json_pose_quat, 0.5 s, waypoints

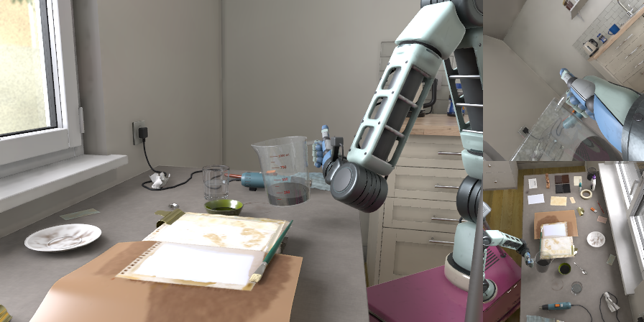R 493 319 193, 91 41 9, 39 -90 16, 0, tips 51 82 67, 19 38 53, 4 41 52, -10 40 50, -25 39 56. Camera -283 863 348, 88 -43 -20, -44 -90 0
{"arm": {"position": [0.493, 0.319, 0.193], "rotation": [0.096, -0.646, -0.196, -0.731], "gripper": 0.000, "thumb": [0.051, 0.082, 0.067], "index": [0.019, 0.038, 0.053], "middle": [0.004, 0.041, 0.052], "ring": [-0.010, 0.040, 0.050], "little": [-0.025, 0.039, 0.056]}}

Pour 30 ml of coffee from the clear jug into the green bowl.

{"arm": {"position": [0.525, 0.343, 0.189], "rotation": [0.052, -0.727, -0.277, -0.626], "thumb": [0.054, 0.081, 0.067], "index": [0.019, 0.039, 0.050], "middle": [0.004, 0.042, 0.048], "ring": [-0.011, 0.040, 0.046], "little": [-0.025, 0.040, 0.053]}}
